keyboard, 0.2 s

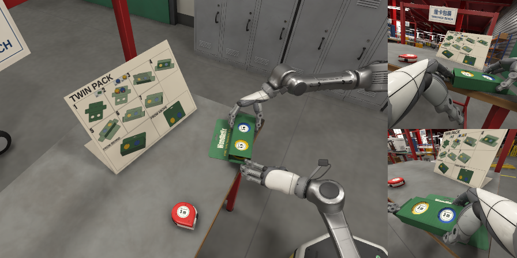R 192 749 661, -12 82 -56, -98 0 22, 72, tips 11 7 134, 25 95 136, 7 95 135, -11 95 131. L 227 761 497, -25 60 76, 96 28 9, 103, tips 9 10 133, 24 -103 137, 6 -114 136, -12 -113 131. Base. Camera 1618, 0 75 66, 100 0 0

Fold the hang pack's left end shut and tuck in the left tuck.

R> x15 L> d1 r2 w3 i6 l1 x1 middle 1 0 0
